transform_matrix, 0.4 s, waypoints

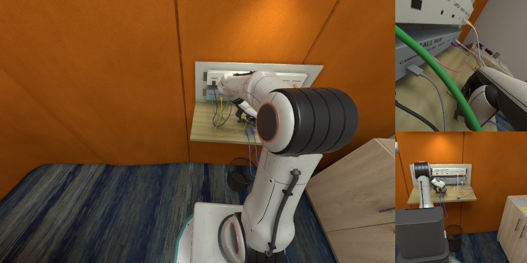R 593 -84 877, 4 -4 -100, -3 -100 4, 0, tips 25 54 154, 27 77 156, 9 61 105, -14 57 94, -30 56 84. Base. Camera 19 162 1418, 67 4 -74, 7 -100 0
matrix: 0.999 -0.028 0.043 0.593 -0.027 -0.999 -0.039 -0.084 0.044 0.038 -0.998 0.877; gripper: 0.000; thumb: 0.025 0.054 0.154; index: 0.027 0.077 0.156; middle: 0.009 0.061 0.105; ring: -0.014 0.057 0.094; little: -0.030 0.056 0.084
base: 0.000 0.000 0.000

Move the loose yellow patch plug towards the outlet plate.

matrix: 0.999 -0.026 0.038 0.592 -0.025 -0.999 -0.038 -0.083 0.039 0.037 -0.999 0.873; thumb: 0.026 0.063 0.150; index: 0.028 0.069 0.152; middle: 0.009 0.061 0.098; ring: -0.014 0.057 0.087; little: -0.029 0.057 0.079
